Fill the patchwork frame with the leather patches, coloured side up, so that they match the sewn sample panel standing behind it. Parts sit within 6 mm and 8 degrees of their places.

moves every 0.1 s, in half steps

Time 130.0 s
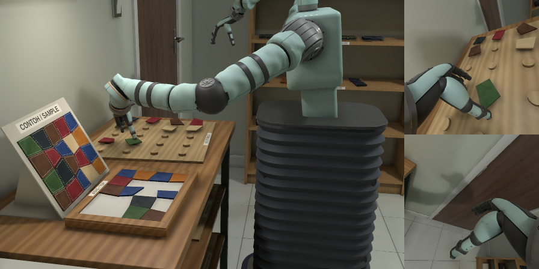C517 R522549735500600500419500558081t513490603i518589604m503590605e609475734 L442606599523596516557500418052t513505604i513417605m505463562e507561536

L512524511t500494500i500506500
L512524511
L508518506500498500500t500495500i500505500
L507512502t500495500i500505500
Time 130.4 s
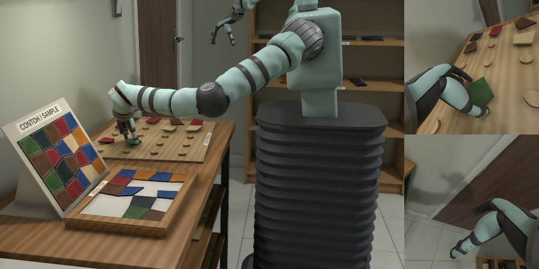C517 R522549735500600500419500558081t513490603i518589604m503590605e609475734 L443611601523596515557499418042t513498604i513424605m505463563e507564538

L504506499t500495500i500505500
Lt500495500i500505500
Lt500496500i500505500
Lt500496500i500505500
Lt500498500i500503500
Lt500494500i500507500m500500498
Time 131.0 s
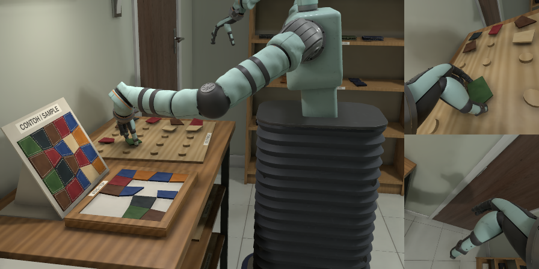C517 R522549735500600500419500558081t513490603i518589604m503590605e609475734 L443612601523596515557499418035t513494604i513429605m505463562e508564538

Lm500500497
L500494500t501493500i501508500
L502482499t501492500m500500497
L504468492498496501500m500500497
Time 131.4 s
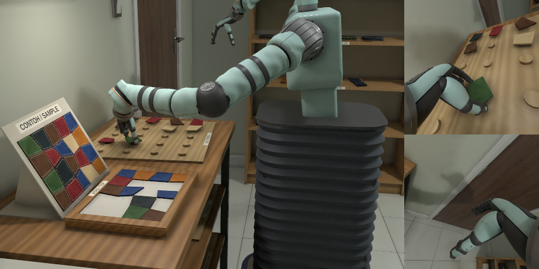C517 R522549735500600500419500558081t513490603i518589604m503590605e609475734 L443610601523596515558499418034t513494605i513430605m505463559e508563537

L503460463500480503500t500492500
L500458432498462504500
L501462408497448505500m500500497
L502470394494438505500
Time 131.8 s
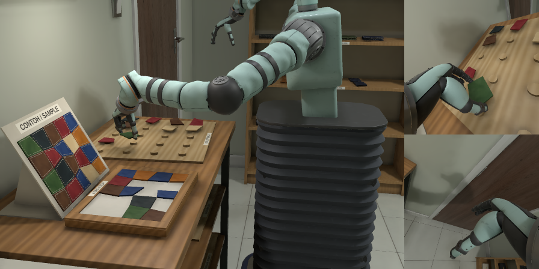C517 R522549735500600500419500558081t513490603i518589604m503590605e609475734 L443602584514597518581500441034t513493605i513430605m505463556e514558523

L503478388494436505500
L501484389494436505500
L500488391493436504500
L500490391491436502500
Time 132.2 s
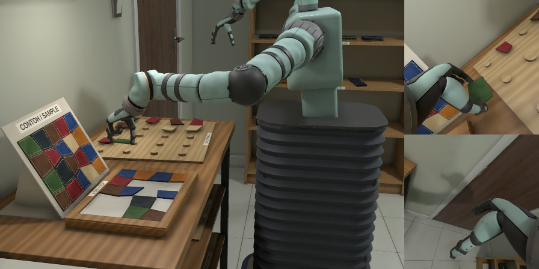C517 R522549735500600500419500558081t513490603i518589604m503590605e609475735 L443599559501599517599501487034t513493605i513430605m505463555e526548509

L500490391493434501500
L500492391492434499500
L500496391490434498500
L498498389490434498500
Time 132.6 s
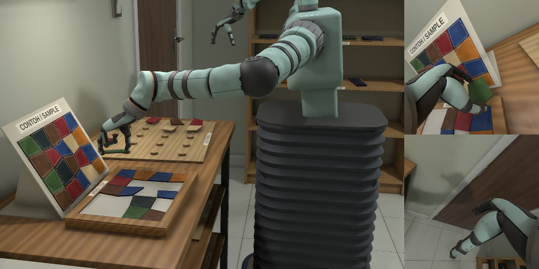C517 R522549735500600500419500558081t513490603i518589604m503590605e609475735 L442598535495599510593501536034t513493605i513430605m505463555e531543505

L498500389490436498500
L498502389492436496500
L500504391491434495500
L500506391492434494500
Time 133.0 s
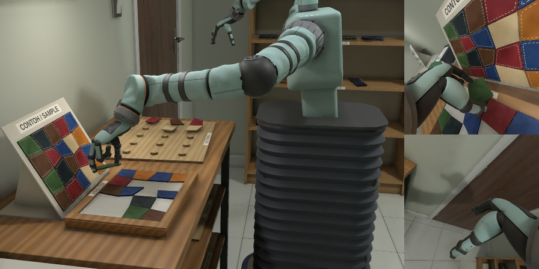C517 R522549735500600500419500558081t513490603i518589604m503590605e609475735 L441599509495600501565502576034t513493605i513430605m505463555e531542505

L497510390494434492500
L497512393494436492500
L498516408495442494500
L500520425495452494500
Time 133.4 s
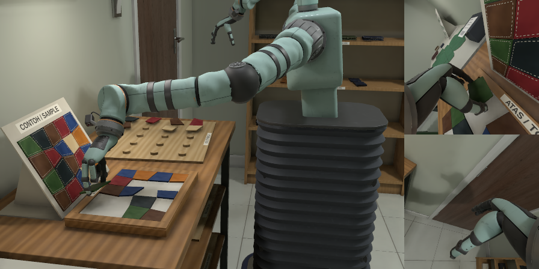C517 R522549735500600500419500558081t513490603i518589604m503590605e609475735 L441602487500600497524503597034t513493605i513430605m505463555e522547511

L502520449498468494500
L501518470499480496500
L503514487499490498500
L503510497
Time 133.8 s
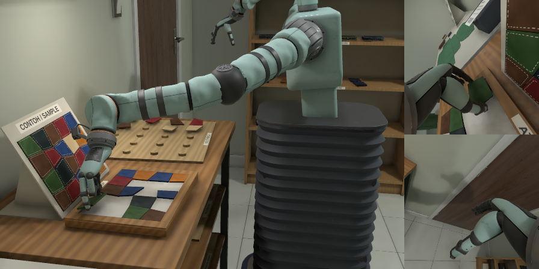C517 R522549735500600500419500558081t513490603i518589604m503590605e609475734 L441606480503600496511503599034t513493605i513430605m505463555e515550518

hold
hold
Lt502493500m500499499
hold
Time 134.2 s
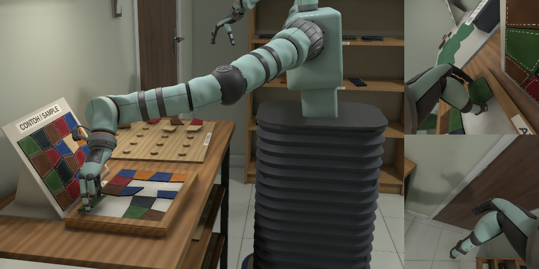C517 R522549735500600500419500558081t513490603i518589604m503590605e609475734 L441607480503600496511504599034t513493605i513430605m505463554e515550519

hold
hold
L503496503
L504496505
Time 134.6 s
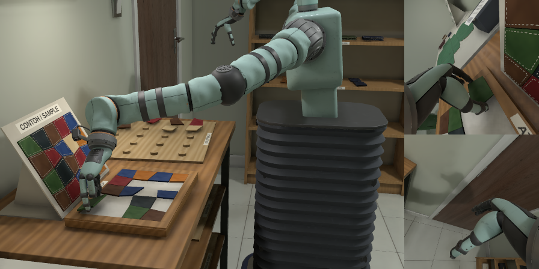C517 R522549735500600500419500558081t513490603i518589604m503590605e609475735 L441607480503600496511503599034t514493605i513430605m505462554e515550519

Lt499492500
hold
hold
L505498503500502497500
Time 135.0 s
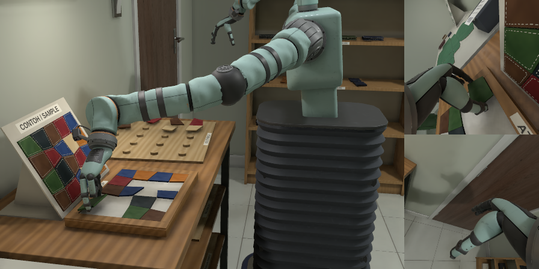C517 R522549735500600500419500558081t513490603i518589604m503590605e609475734 L441607481503600496511503599034t513493605i513430606m505462554e515550519

L509500505499504496500
L508504504
L503504500
L499500498
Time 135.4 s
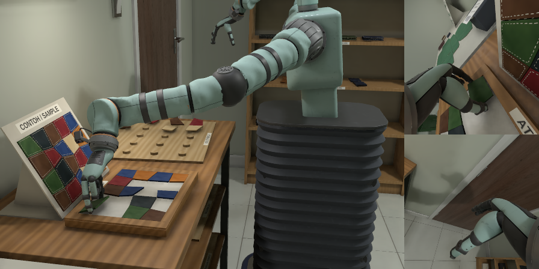C517 R522549735500600500419500558081t513490603i518589604m503590605e609475734 L442608481505600496513504599034t513493605i513430606m505462554e516551518

L499498498
L499498498
L500496500
hold
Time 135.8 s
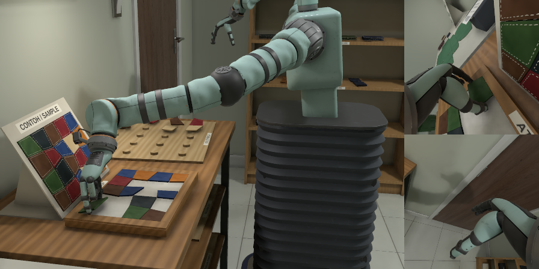C517 R522549735500600500419500558081t513490603i518589604m503590605e609475735 L441609481505600496513504599034t513493605i513430605m505462554e515551519

hold
hold
Lt500497500i500504500
Lt501500500i500500501
Lt500501500i500499500
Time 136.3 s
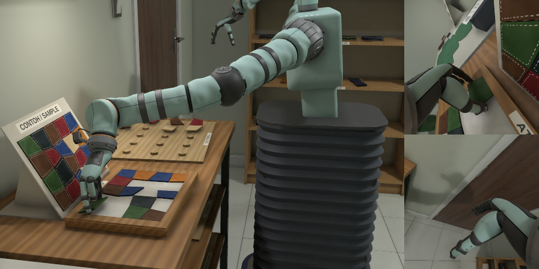C517 R522549735500600500419500558081t513490603i518589604m503590605e609475735 L441609481505600496513504599035t513494605i513429606m505462554e515551519

Lt500502500i500499500
Lt499502500i500498499
Lt500503500i500497500
Lt500507500i500492500m500501503
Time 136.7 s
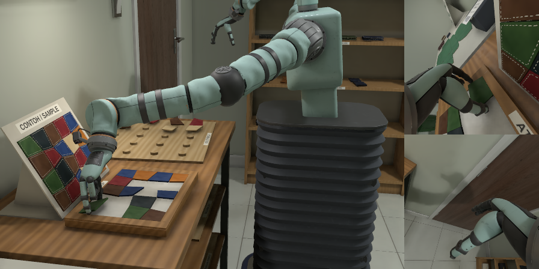C517 R522549735500600500419500558081t513490603i518589604m503590605e609475735 L441609481505600496513504599038t513496605i513427605m505462554e515551519

Lt500505500m500500505
Lm500500505
Lm500500505
L503490503m500501504
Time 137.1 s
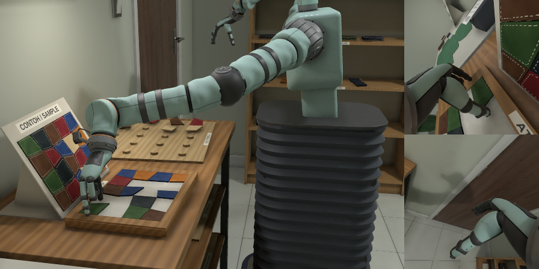C517 R522549735500600500419500558081t513490603i518589604m503590605e609475734 L441609481505600496513504599047t513501605i513420606m505463559e515551519

L501476507500502500500
L500468528500508500500m500500502
L500468565500518500500
L499470592500526500500
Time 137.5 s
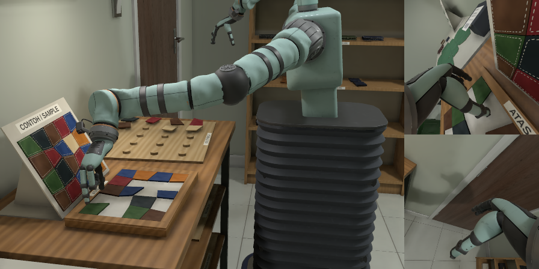C517 R522549735500600500419500558081t513490603i518589604m503590605e609475734 L440603488504600495520504598046t513501605i513420606m505463562e518549516

L497476609503530500500e514492486
L497482618503534500500
L496486620503534500500
L498488622503534500500
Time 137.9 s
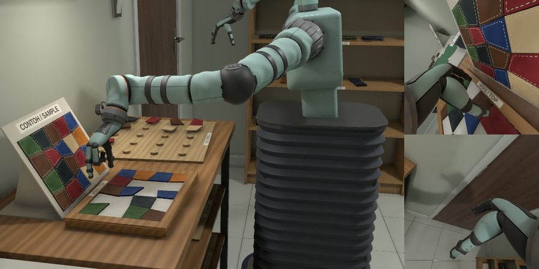C517 R522549735500600500419500558081t513490603i518589604m503590605e609475735 L439600513503600495544504590047t513501605i513420606m505463562e520549514

L496490620503534500500
L496492620503534500500
L496492620502534499500
L496492620502536499500
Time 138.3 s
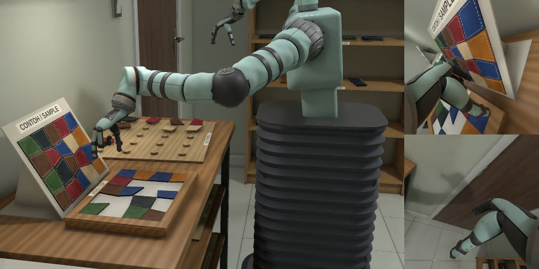C517 R522549735500600500419500558081t513490603i518589604m503590605e609475734 L438598540501600495566503575047t513501605i513420606m505463562e516552519

L496494620503534500500
L496496620503534500500
L497494618503534500500e469510547
L497496618503534500500
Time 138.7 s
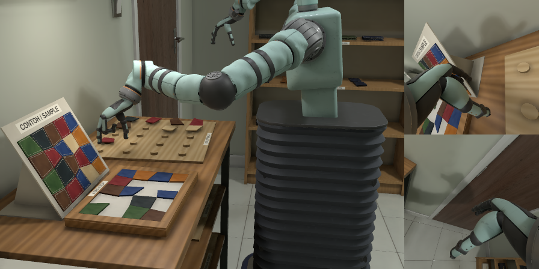C517 R522549735500600500419500558081t513490603i518589604m503590605e609475735 L436598567500600496583502555047t513501605i513420606m505463562e509555528

L495496616503534500500
L495498616503534500500
L497498618503534500500
L497498618503534500500
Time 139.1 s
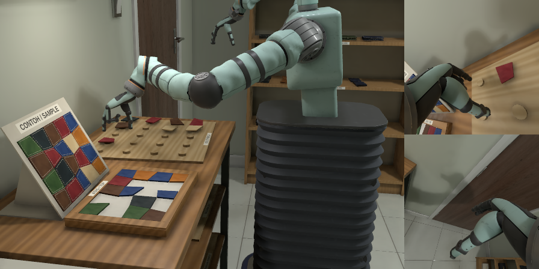C517 R522549735500600500419500558081t513490603i518589604m503590605e609475735 L435598593500600497595501532047t513501605i513420606m505463562e503558542

L495500616503534500500
L495500616503534500500
L498502616503534500500e479492575
L498502616503534500500
